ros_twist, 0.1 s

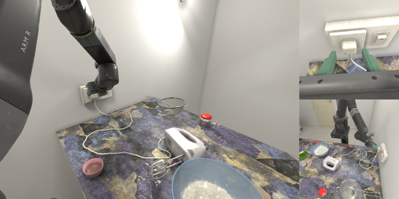R 439 515 196, 1 83 -56, 100 -1 0, 56. Camera 192 -178 457, 62 67 -40, 74 -68 1

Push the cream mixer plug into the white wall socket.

twist: {linear: {x: 0.003, y: -0.135, z: 0.127}, angular: {x: 0.00, y: 0.00, z: 0.00}}
gripper: {position: 0.056}
